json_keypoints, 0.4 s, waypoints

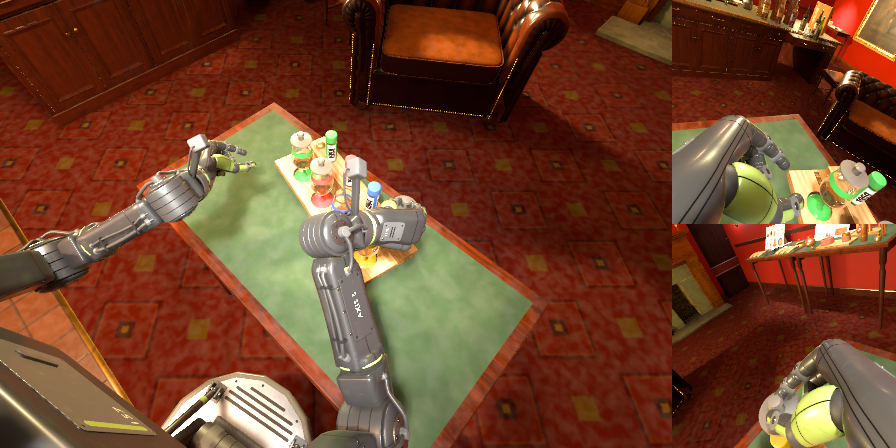R 598 -179 1026, 79 18 -59, 22 -98 0, 3, tips 16 33 124, 17 57 125, 7 45 63, -10 43 56, -22 42 51. L 557 180 995, 75 -35 -57, -42 -91 1, 16, tips 15 -25 124, 15 -68 126, 6 -44 74, -10 -40 66, -21 -39 59. Base. Camera 189 -252 1578, 47 26 -85, 50 -87 1
{"right": {"points": [503.0, -201.0, 1096.7, 595.3, -168.4, 1026.4, 600.3, -190.4, 1026.3], "thumb": [15.8, 33.5, 124.2], "index": [16.7, 57.3, 125.5], "middle": [6.6, 44.8, 63.1], "ring": [-9.9, 43.1, 55.8], "little": [-21.8, 41.9, 51.1]}, "left": {"points": [467.3, 221.5, 1062.7, 549.6, 163.6, 994.9, 564.5, 196.2, 994.7], "thumb": [14.8, -25.3, 124.4], "index": [15.1, -68.3, 125.7], "middle": [6.2, -43.9, 74.4], "ring": [-9.7, -40.2, 66.0], "little": [-20.9, -38.7, 59.4]}, "base": [0.0, 0.0, 0.000]}

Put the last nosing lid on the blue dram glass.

{"right": {"points": [508.3, -111.9, 1084.0, 599.3, -75.4, 1014.1, 604.5, -94.6, 1013.7], "thumb": [18.3, 50.4, 118.3], "index": [18.9, 40.7, 119.1], "middle": [6.6, 44.2, 63.3], "ring": [-10.0, 42.5, 56.0], "little": [-21.4, 41.9, 51.1]}, "left": {"points": [441.4, 254.0, 1059.8, 528.4, 202.7, 992.6, 540.7, 236.4, 992.3], "thumb": [14.8, -25.4, 124.4], "index": [15.0, -68.0, 125.6], "middle": [6.3, -43.8, 74.1], "ring": [-9.8, -40.2, 65.4], "little": [-20.6, -38.7, 59.4]}, "base": [0.0, -0.1, 0.000]}
